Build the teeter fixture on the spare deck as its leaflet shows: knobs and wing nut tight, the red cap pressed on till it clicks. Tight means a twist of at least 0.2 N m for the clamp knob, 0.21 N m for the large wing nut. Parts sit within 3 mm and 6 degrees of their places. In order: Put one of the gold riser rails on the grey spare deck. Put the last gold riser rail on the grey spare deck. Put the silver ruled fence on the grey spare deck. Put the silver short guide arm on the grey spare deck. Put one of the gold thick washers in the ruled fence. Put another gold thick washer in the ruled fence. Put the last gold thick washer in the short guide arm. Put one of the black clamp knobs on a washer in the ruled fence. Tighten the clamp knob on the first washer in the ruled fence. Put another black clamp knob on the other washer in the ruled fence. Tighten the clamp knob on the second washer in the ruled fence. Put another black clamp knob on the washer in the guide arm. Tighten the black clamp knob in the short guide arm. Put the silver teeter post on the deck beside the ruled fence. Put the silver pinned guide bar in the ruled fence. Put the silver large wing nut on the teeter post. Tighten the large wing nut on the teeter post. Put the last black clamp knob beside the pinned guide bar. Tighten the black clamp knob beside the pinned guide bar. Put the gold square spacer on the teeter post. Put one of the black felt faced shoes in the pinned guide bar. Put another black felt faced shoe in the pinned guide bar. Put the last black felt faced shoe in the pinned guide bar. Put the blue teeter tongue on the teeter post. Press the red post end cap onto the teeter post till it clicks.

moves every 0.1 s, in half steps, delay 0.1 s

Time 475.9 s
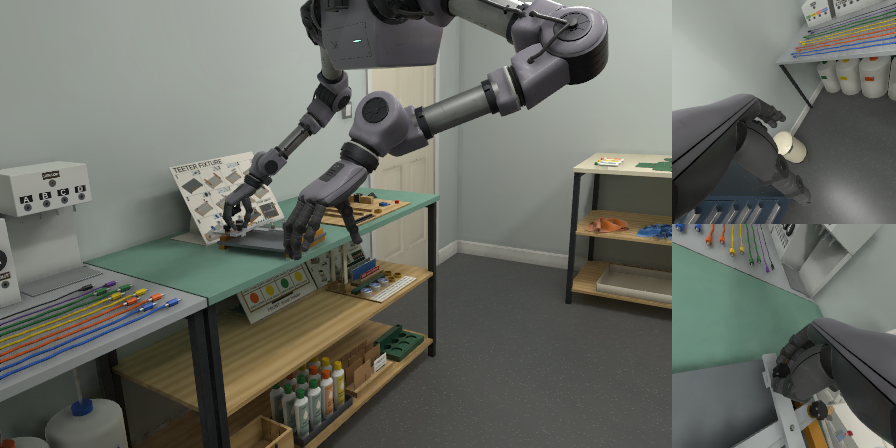C515 R415616687501600500405501470018t515531624i522564625m505564625r488542556l473539552e497513699 L493566464500600500591500541096t515512623i526395624m505394625r484394622l460398603e594493472

R499500497500546500500
R499500497499548502500
R499500497501560503500
R499500497502580501500
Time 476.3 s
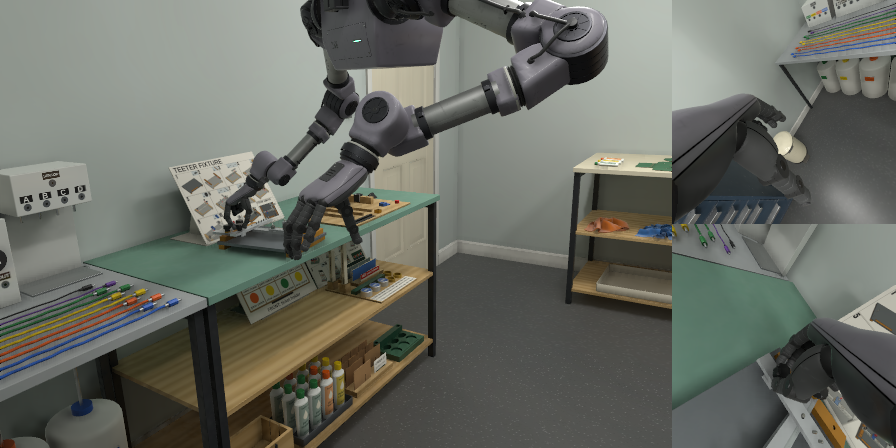C515 R415616687501600500400501505018t515531624i522564625m505564625r488543555l472540551e503519694 L493566464500600500591500541096t515512623i526395624m505394625r484394622l460398603e594493472

R498500499500592500500
R498500499499602502500
R498500499502608501500
R497500501503610499500
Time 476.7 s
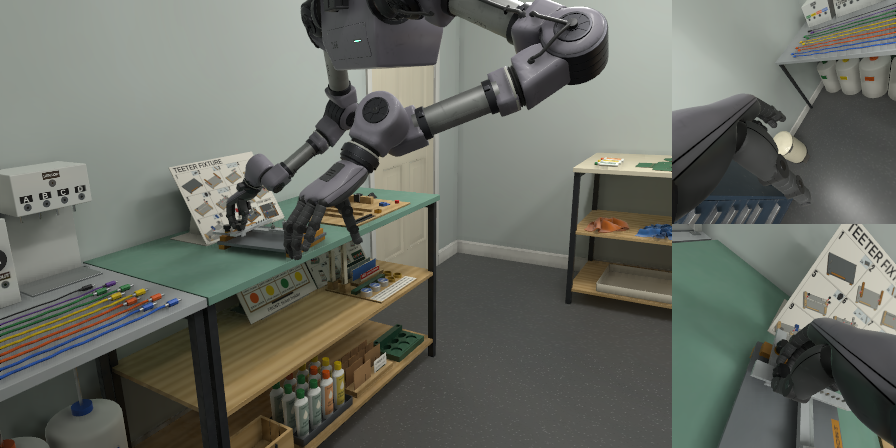C515 R414616687500600499427501569018t516531624i522564625m505563625r488543555l472540551e504527685 L493566464500600500591500541096t515512623i526395624m505394625r484394622l460398603e594493472

R497500501501612498500
R497500501501612498500
R499500502503610499500
R499500502503610499500
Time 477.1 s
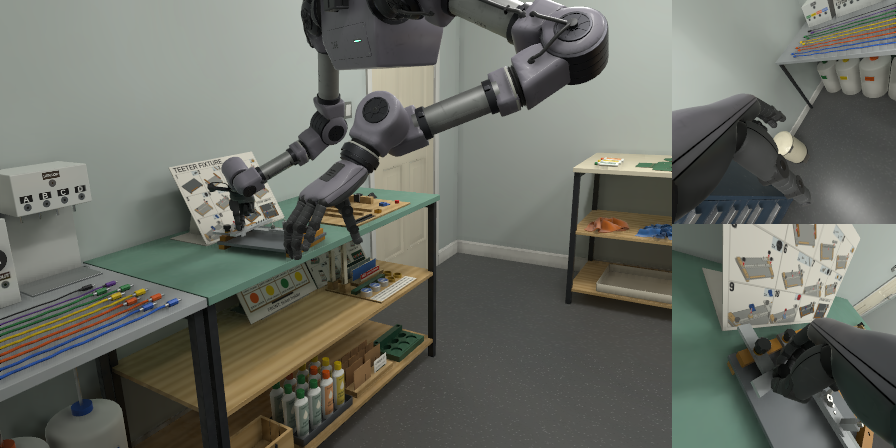C515 R414616687499600499501501600018t516530624i522564624m505563625r488543555l472540551e493536671 L493566463500600500591500541096t515512623i526395624m505394625r484394622l460398603e594493472

R499500502501604498500
R501498503500590496500
R501498503502564496500
R501498503501532498500
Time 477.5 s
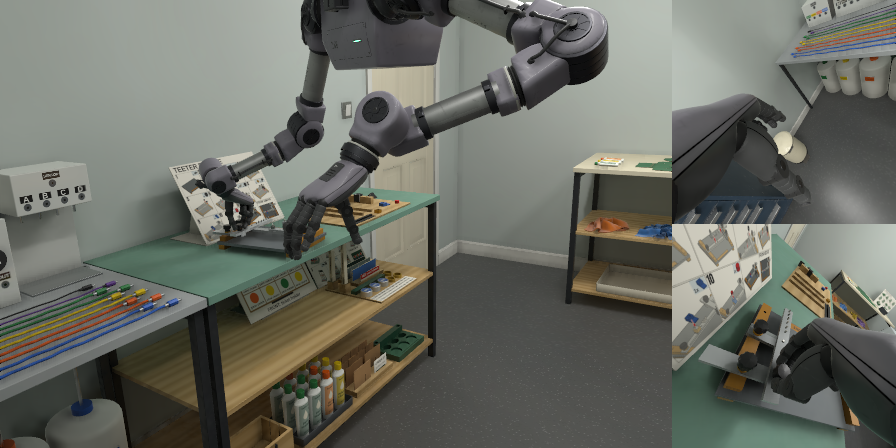C515 R414616687499600500565501576018t516530624i522564624m505563625r488543555l472540551e475537665 L493566464500600500591500541096t515512623i526395624m505394625r484394622l460398603e594493472

hold
hold
R500500500
Rt501507498i500497499m500497499
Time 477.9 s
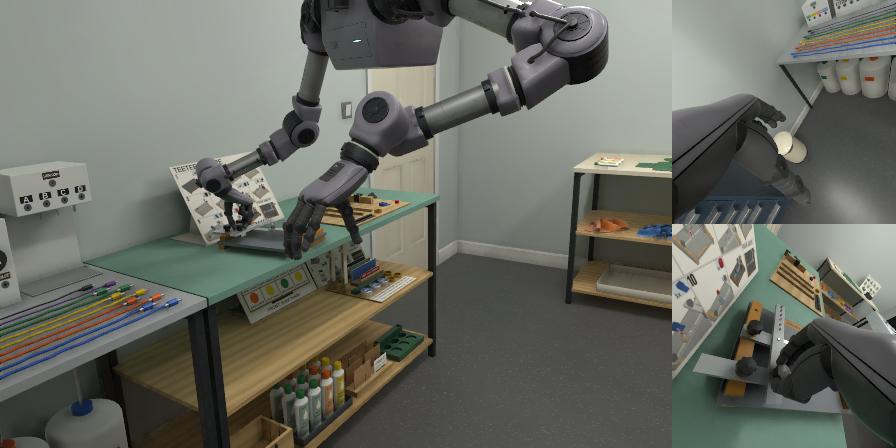C515 R414616687500600500571500570018t516530624i522563624m505563625r488543555l472540551e472536664 L493566463500600500591500541096t515512623i526395624m505394625r484394622l460398603e594493472

Rt500501500i500499500m500499500
R500500500500498500500t500499500i500501500m500501500
R500500500500496500500
R500500500500484500500t500499500i500501500m500501500
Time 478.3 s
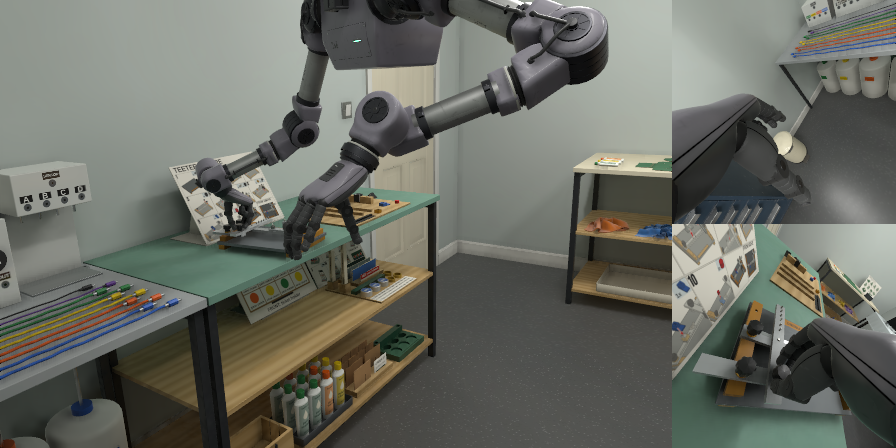C515 R414616687500600500571500571021t515528624i522564625m505564625r488543555l472540551e472537664 L493566464500600500591500541096t515512623i526395624m505394625r484394622l460398603e594493472

R500500500500456500500i500501500m500501500
R500500500500428500500t500498500i500502500m500502500
R501500498500406500500
R501502498500394500500i500501500
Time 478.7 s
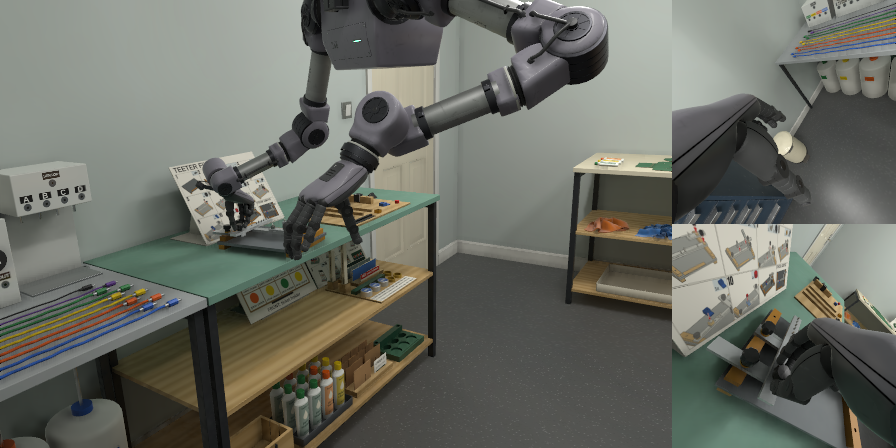C515 R414616687500600500538500593024t515527624i522566625m505565625r488543555l472540551e479538665 L493566464500600500591500541096t515512623i526395624m505394625r484394622l460398603e594493472

R502502496499390502500m500502500r500499502l500499502
R501500498499390502500m500502500r500499505l500499504
R501498498499390502500i500501501r500499506l501498505
R501498498499390502500t500499500r500499505l500499505
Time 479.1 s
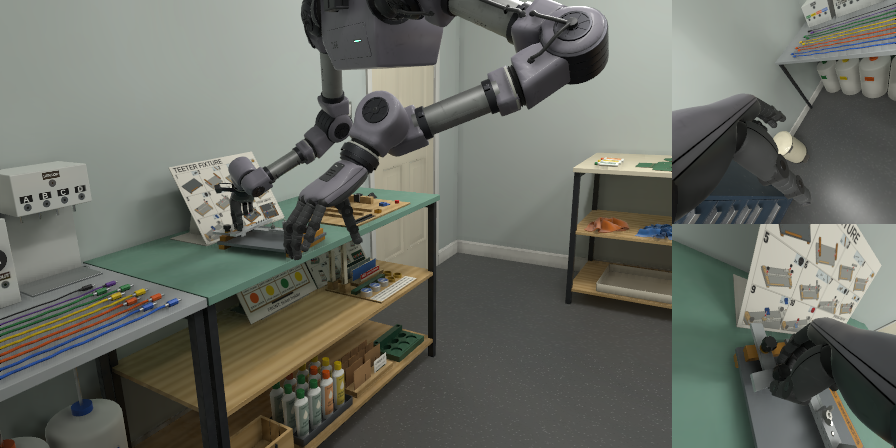C515 R414616687501600500458500591026t515526624i522567625m505568625r488542559l473539554e497535674 L493566464500600500591500541096t515512623i526395624m505394625r484394622l460398603e594493472

R501500498499390502500i500501501r500499505l500499504
R503500499497396501500i500501500r500499504l500500503
R504498500497410501500r500499503
R502498501497420503500
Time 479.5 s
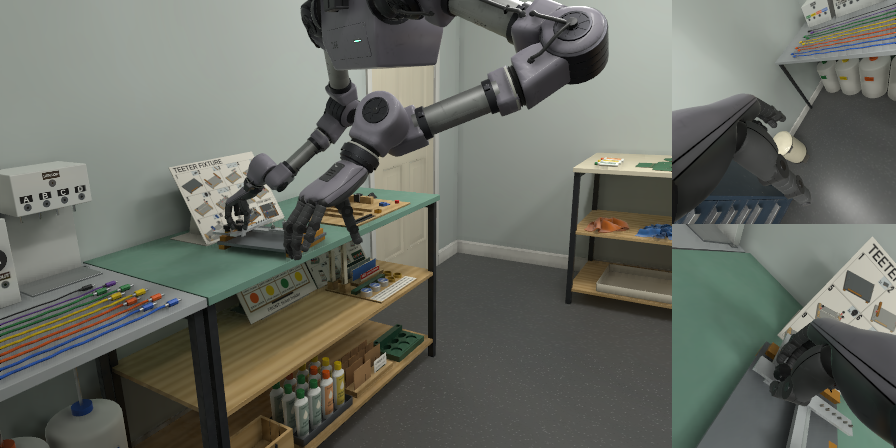C515 R415616686501600501406501534027t515525624i522568626m505568625r489541565l473537559e505525688 L493566464500600500591500541096t515512623i526395624m505394625r484394622l460398603e594493472

R502500501497428501500r500500501
R499498502498444499500
R499498502498452499500
R499500502500456500500
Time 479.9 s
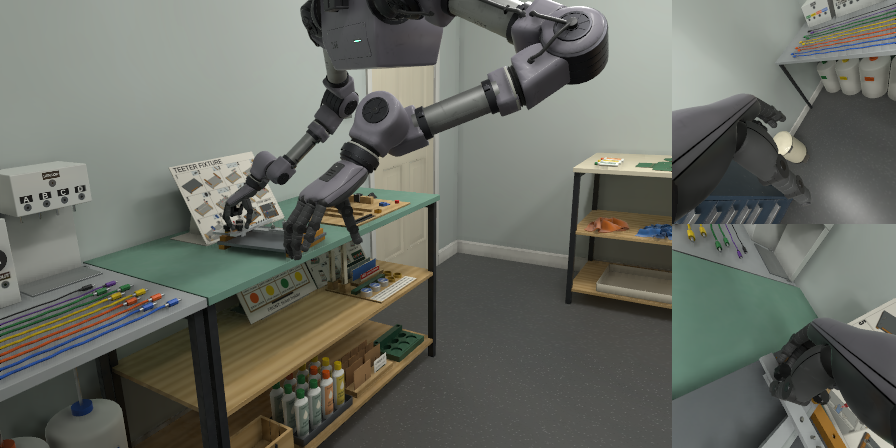C515 R415616686501600500401501486028t515525624i522568625m505568625r489540566l473538559e503518695 L493566464500600500591500541096t515512623i526395624m505394625r484394622l460398603e594493472

R501500503500456500500
R500500500500456500500
R500498500500456500500
R500498500499456497500
